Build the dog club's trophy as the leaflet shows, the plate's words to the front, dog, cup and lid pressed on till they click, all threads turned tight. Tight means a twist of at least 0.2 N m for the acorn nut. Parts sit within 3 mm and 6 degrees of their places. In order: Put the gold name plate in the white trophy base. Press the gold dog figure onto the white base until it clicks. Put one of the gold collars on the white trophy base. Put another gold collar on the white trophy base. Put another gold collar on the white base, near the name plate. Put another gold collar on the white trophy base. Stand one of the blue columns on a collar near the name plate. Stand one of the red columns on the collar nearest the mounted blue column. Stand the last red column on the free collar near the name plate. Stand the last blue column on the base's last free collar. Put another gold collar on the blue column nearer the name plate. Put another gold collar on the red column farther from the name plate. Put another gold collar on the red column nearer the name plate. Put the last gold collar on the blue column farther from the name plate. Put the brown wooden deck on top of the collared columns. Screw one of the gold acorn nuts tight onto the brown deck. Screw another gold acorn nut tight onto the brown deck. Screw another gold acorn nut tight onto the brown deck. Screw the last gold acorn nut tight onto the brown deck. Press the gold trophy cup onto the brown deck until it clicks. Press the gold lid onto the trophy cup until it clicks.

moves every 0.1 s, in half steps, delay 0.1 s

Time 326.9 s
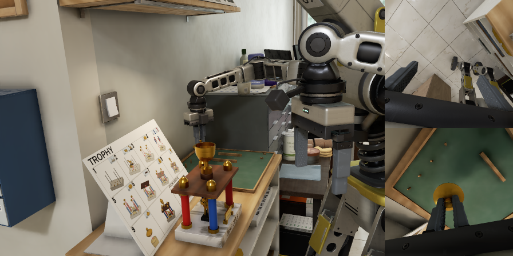C514 R503601581500600501583500555014e569535610 L550560389500600500482500598110e614522358

R502456402
R503458405
R503456405
R503456405
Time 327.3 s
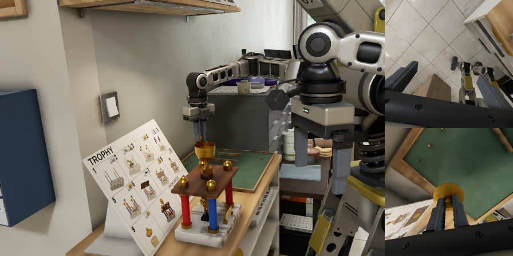C514 R503591560500600501583500555014e561531605 L550560389500600500482500598110e614522358

R504456403e448468458
R502456402
R501454404
R503456405
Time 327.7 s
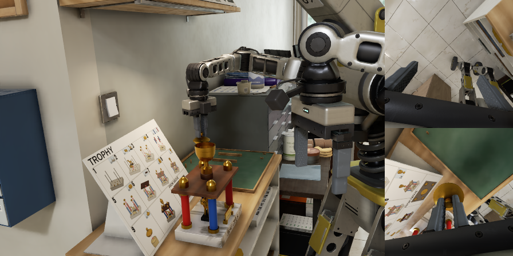C514 R504582539500600501583500555014e549525597 L550560389500600500482500598110e614522358

R503456405
R503456405e457464434
R503456405e461462429
R501456404
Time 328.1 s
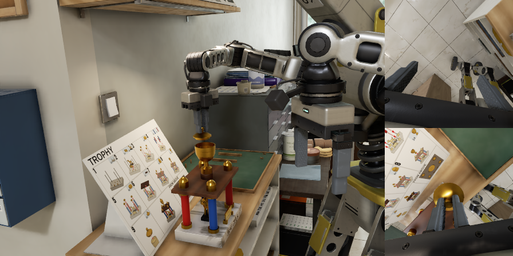C514 R504572518500600501583499555014e539518583 L550560389500600500482500598110e614522358

R502456402
R504456403
R504456407
R503462411e487472418
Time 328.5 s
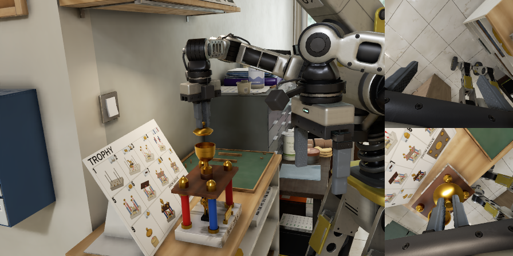C514 R505562496500600501583499555014e532511565 L550560389500600500482500598110e614522358

R501482425
R502504447
R500524472
R501534487
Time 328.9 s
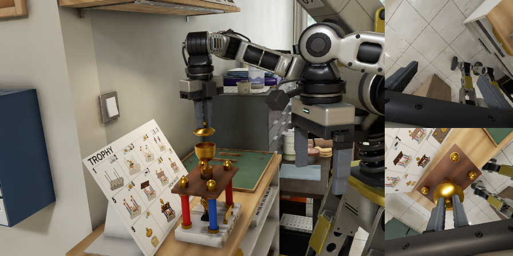C514 R506560482500600501583499555014e529508550 L550560389500600500482500598110e614522358

R500524496
hold
R500502500
hold
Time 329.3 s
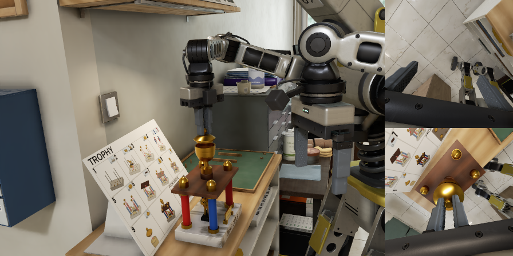C514 R505564481500600500583500555014e528510549 L550560389500600500482500598110e614522358

hold
hold
R499510502
R501520503
R501524503
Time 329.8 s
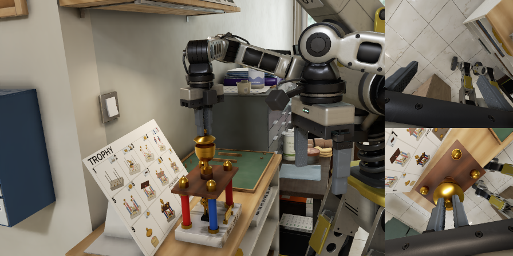C514 R505565481500600500583500555014e528511549 L550560389500600500482500598110e614522358

R499520502
R500520500
R499522502
R499522502
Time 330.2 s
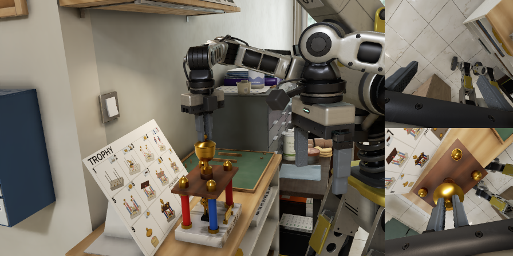C514 R506568481500600500583500555014e527512550 L551560389500600500482500598110e614522358

R499518502
R499508502
R499498502
R499494502
